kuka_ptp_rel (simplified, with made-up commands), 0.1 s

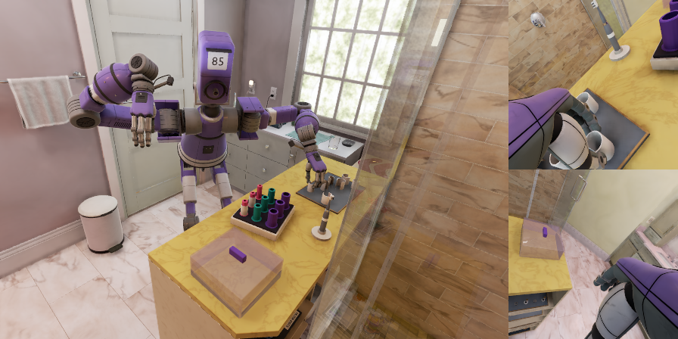R joints 158 67 -65 125 95 -110 63, 419 -251 289, 0 0 -100, 99 -14 0, 96, tips 15 -12 123, 21 106 124, 4 106 125, -13 107 122. L joints 114 107 -77 134 65 -60 50, 419 399 43, 0 0 -100, -97 -23 0, 27, tips 15 -26 125, 24 -68 125, 7 -68 126, -10 -40 66. Torso joints 218. Base. Camera 1283 -199 621, -83 31 -47, 30 95 8

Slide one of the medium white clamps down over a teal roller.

R: PTP_REL {A1 0.00, A2 0.05, A3 0.01, A4 0.01, A5 0.01, A6 0.00, A7 -0.03}
L: GRIP(11.4)
L: SET_thumb({thumb_x 0.0, thumb_y -6.7, thumb_z -1.8})
L: SET_index({index_x -0.1, index_y 1.7, index_z -0.9})
L: SET_middle({middle_x -1.0, middle_y 2.3, middle_z -0.9})
L: SET_ring({ring_x 0.0, ring_y 0.0, ring_z -2.0})
